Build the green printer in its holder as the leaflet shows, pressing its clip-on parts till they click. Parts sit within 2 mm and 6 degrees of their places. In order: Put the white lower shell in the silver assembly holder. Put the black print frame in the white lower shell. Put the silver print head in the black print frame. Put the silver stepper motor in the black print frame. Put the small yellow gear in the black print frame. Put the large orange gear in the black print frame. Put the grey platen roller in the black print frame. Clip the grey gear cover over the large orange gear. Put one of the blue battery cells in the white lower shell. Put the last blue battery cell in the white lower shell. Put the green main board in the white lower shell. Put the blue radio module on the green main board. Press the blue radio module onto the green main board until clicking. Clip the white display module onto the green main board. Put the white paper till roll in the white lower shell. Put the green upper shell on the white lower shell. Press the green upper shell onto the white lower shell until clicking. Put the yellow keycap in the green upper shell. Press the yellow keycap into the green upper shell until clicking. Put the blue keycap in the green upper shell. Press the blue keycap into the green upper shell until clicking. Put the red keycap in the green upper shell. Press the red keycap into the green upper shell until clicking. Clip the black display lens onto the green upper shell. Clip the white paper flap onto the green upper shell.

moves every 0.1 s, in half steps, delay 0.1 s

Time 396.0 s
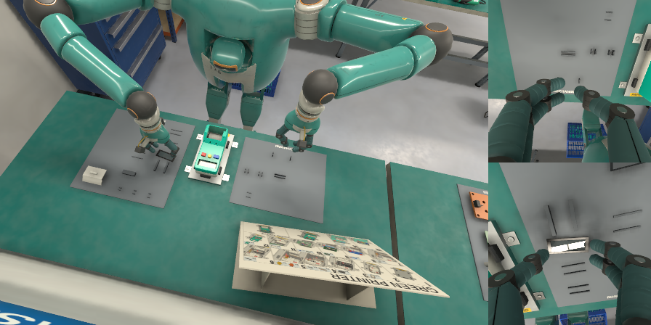C562 R447681350500600500406500535055t500463646i512535647m488535647e393593394 L551648343500600500402500519012t500515646i512486647m488486647e618584375

R500526500e507508493
R500518500t500505500i500496500m500495500
R500510500i500495500
Rt500506500i500495500m500494500
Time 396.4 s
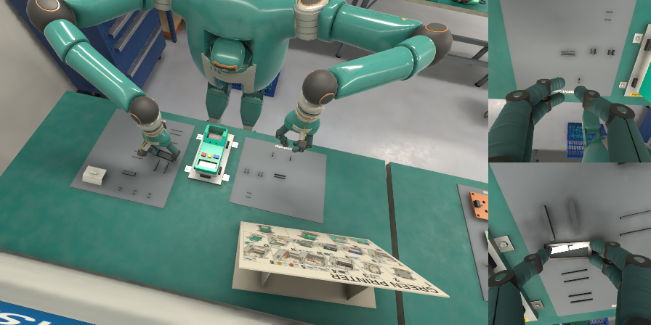C562 R448686350500600500407500536053t500464646i512534647m488535647e394595393 L551648343500600500402500519012t500515646i512486647m488486647e618584375

R500506500t500506500i500495500
Ri500495500m500494500
Rt500506500i500495500
Rt500502499m500494499
Rt500501499i500499499m500493499
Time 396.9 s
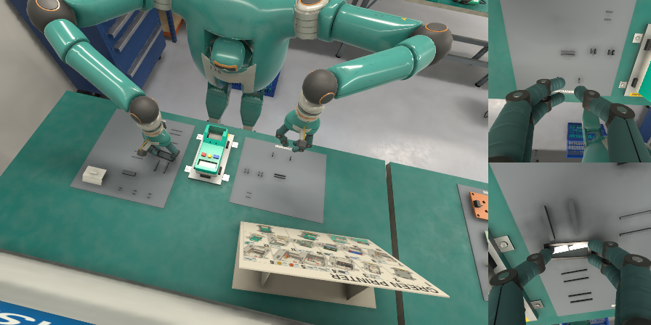C562 R447685350500600500407500536048t500468646i512532647m488533647e394595393 L551648343500600500402500519012t500515646i512486647m488486647e618584375

Rt500505499i500497499m500496499
Rt500509498i500495499m500494499
Rt500511498i500493499m500493499
R500504500
R500500500
R500496500
R500490500
R500484500
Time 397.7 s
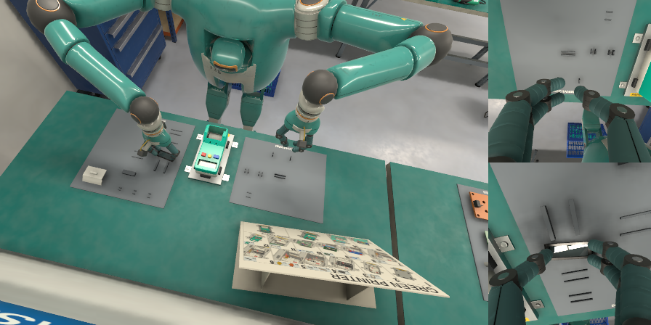C562 R448685350499600500407499535047t500468646i512533647m488533647e394595393 L551648343500600500402500519012t500515646i512486647m488486647e618584375

R500482502
R500480502
R500480500
hold
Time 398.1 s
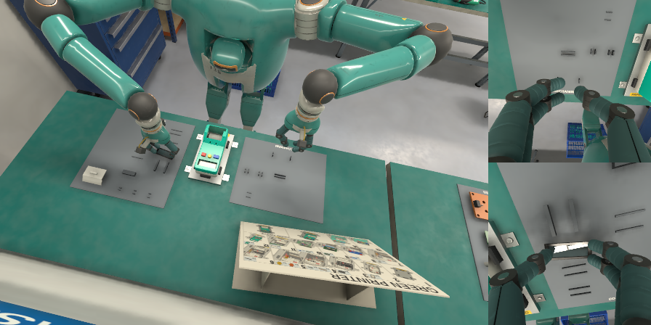C562 R448681351500600500407500536047t500468646i512533647m488533647e393593394 L551648343500600500402500519012t500515646i512486647m488486647e618584375

R500496500
R500500500
hold
R502500500
R513488495500498500500
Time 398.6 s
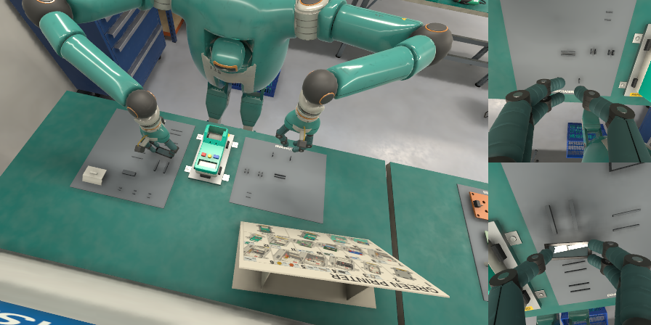C562 R448680350500600500407500536047t500468646i512533647m488533647e393592394 L551648343500600500402500519012t500515646i512486647m488486647e618584375

R529474490500496500500
R548460484500494500500
R562452481500492500500
R576448474500490500500
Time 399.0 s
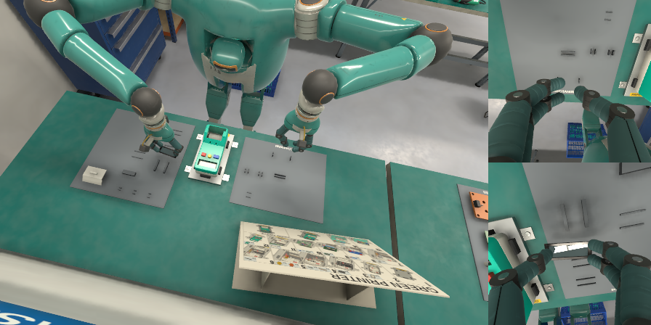C562 R454674348500600500406500533047t500468646i512533647m488533647e397590391 L551648343500600500402500519012t500515646i512486647m488486647e618584375

R590452471500488500500e573478459
R596468470500488500500
R594486469500490500500
R580504473500492500500
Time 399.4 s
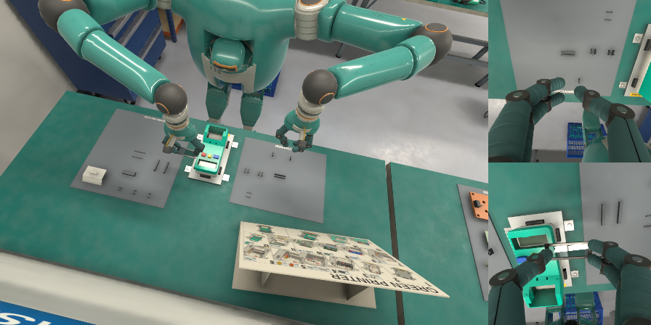C562 R473664342500600500403500525047t500468646i512533647m488533647e412586382 L551648343500600500402500519012t500515646i512486647m488486647e618584375

R561518479500492498500
R533528489
R511532496
R500522500
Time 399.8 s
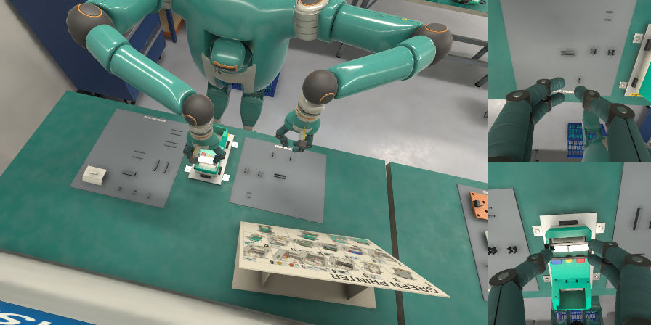C562 R486668338500600500402500519047t500468646i512533647m488533647e424590377 L551648343500600500402500519012t500515646i512486647m488486647e618584375

hold
R500500500
hold
hold
hold
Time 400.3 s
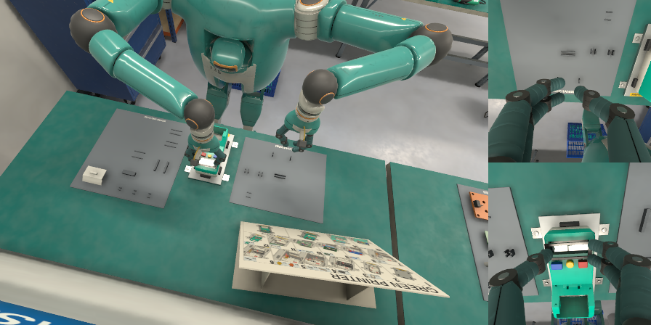C562 R487670338500600500402500520047t500468646i512533647m488533647e424592377 L551648343500600500402500519012t500515646i512486647m488486647e618584375

R500500500500500502500
R498502500
R498504500
R500506500
R500510500
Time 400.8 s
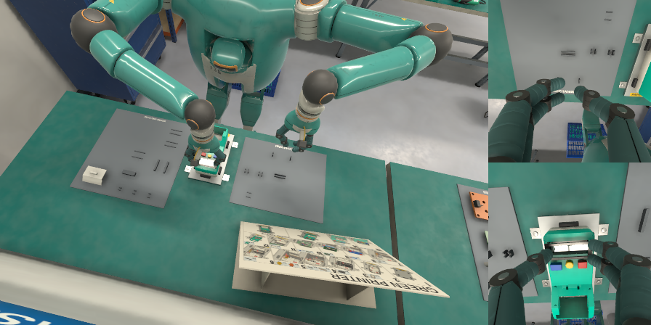C562 R486671338499600500402499520047t500468646i512533647m488533647e425592376 L551648343500600500402500519012t500515646i512486647m488486647e618584375

R500514500
hold
hold
hold
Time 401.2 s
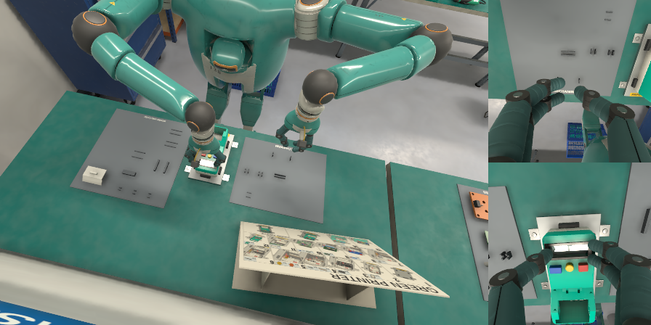C562 R486673338499600500402499520047t500468646i512533647m488533647e425593376 L551648343500600500402500519012t500515646i512486647m488486647e618584375

R500506500
R500510500
R500516500
R500522500
R498526500
R498530500
R498532500
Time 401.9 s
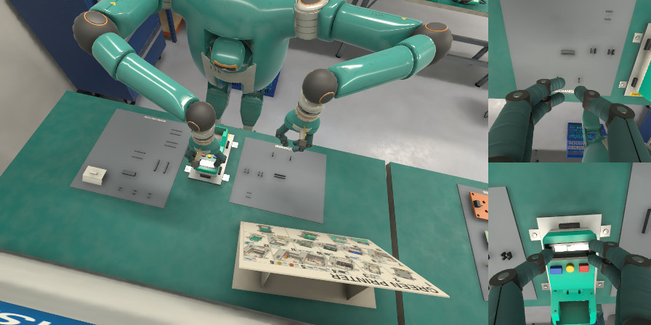C562 R487673338499600500402499520047t500469645i512533647m488533647e425594376 L551648343500600500402500519012t500515646i512486647m488486647e618584375

R498534500
R498534500
R498536500
hold
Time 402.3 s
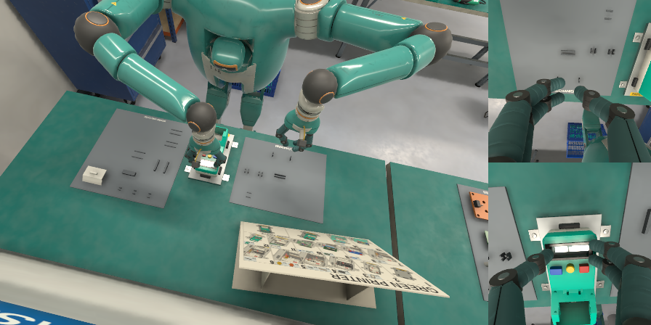C562 R487673338498600500402499520047t500469645i512534646m488534646e426594376 L551648343500600500402500519012t500515646i512486647m488486647e618584375

R496534501
R496524501
R496514501
R498506500
R498502500m500491499
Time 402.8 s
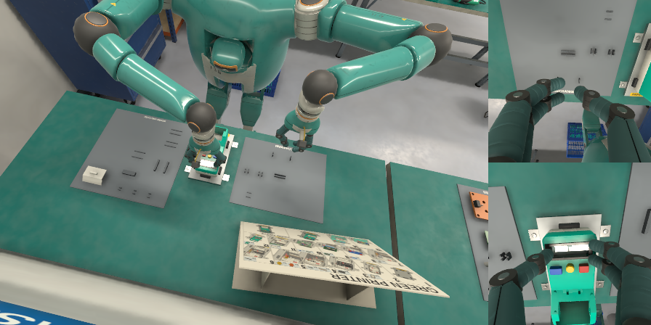C562 R487673338499600500402499520047t500469645i512533646m488533647e425594376 L551649343500600500402500519012t500515646i512486647m488486647e618584375

R498500500t500506499i500494499m500494499
Rt500500499i500499500m500499500
Rt500496500i500502500m500502500
Rt500496500
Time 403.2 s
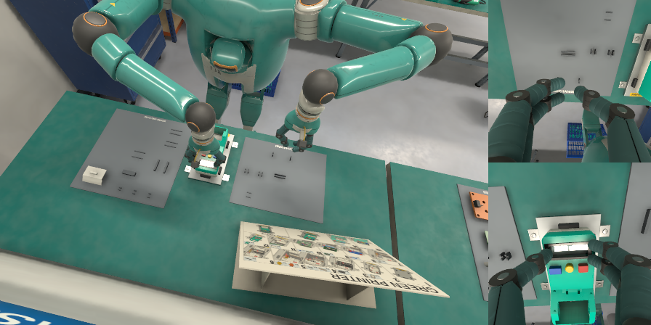C562 R486673338499600500402499520048t500468645i512533646m488533647e425594376 L551648343500600500402500519012t500515646i512486647m488486647e618584375

Rt500495500i500503500m500503500
Ri500502500m500502500
Rt500497500i500501500m500501500
hold
R500496500t500501500
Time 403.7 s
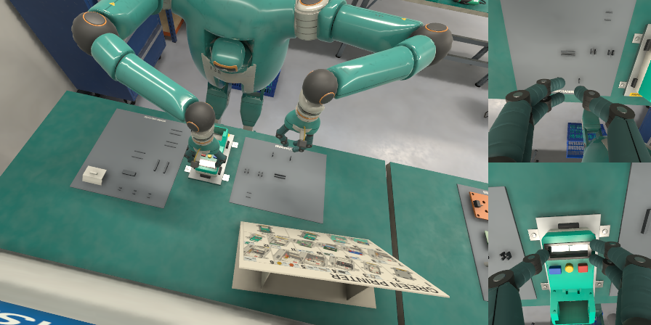C562 R486673338499600500402499520055t500463645i512535646m488535647e425594376 L551648343500600500402500519012t500515646i512486647m488486647e618584375

R500490500
R502484500
R500480502
R500480500
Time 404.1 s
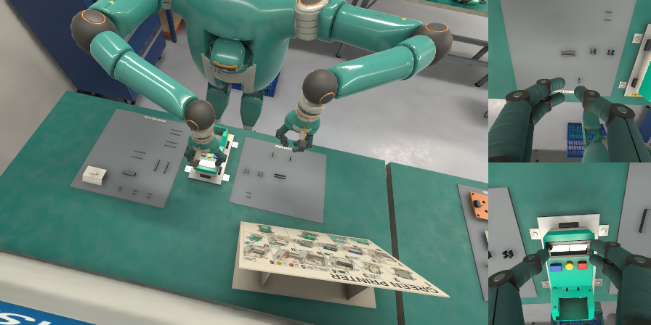C562 R486671338499600500402499520054t500464645i512535646m488535647e425592376 L551648343500600500402500519012t500515646i512486647m488486647e618584375

R500480500
R500478500
R500478500
R500488500
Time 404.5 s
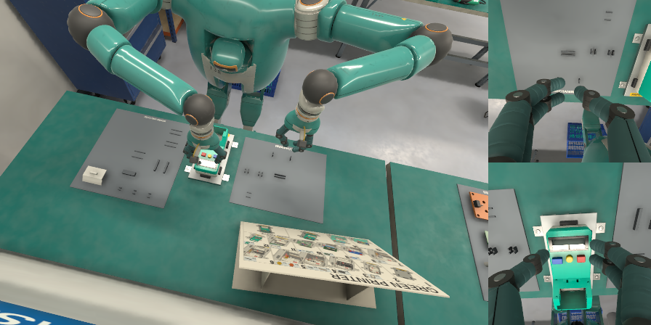C562 R486666338499600500402499520054t500464645i512535646m488535647e424590377 L551648343500600500402500519012t500515646i512486647m488486647e618584375

hold
hold
R479500498
R454500495e466492513
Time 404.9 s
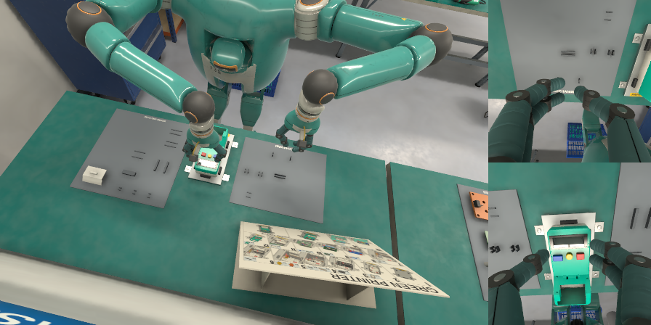C562 R486664338499600500402499520054t500464645i512535646m488535647e424589377 L551648343500600500402500519012t500515646i512486647m488486647e618584375

R429502492
R411502492
R394504491
R386504491
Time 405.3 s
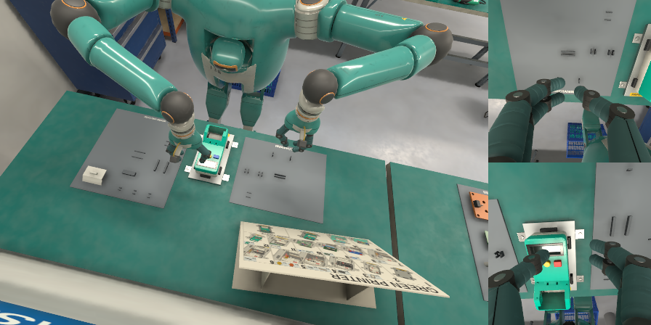C562 R472664336499600500402499520054t500464645i512535646m488535647e414588381 L551648343500600500402500519012t500515646i512486647m488486647e618584375

R382508489
R380510490e439502541
R382514489e447502539
R381518487
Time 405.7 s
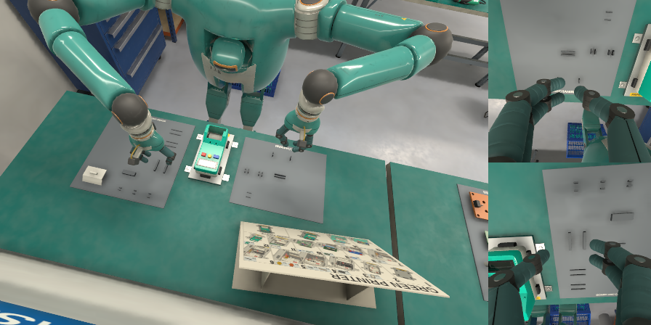C562 R446665334500600500402500520054t500464645i512535646m488535647e398589390 L551648343500600500402500519012t500515646i512486647m488486647e618584375

R382524489
R385522489
R390526490
R394528491
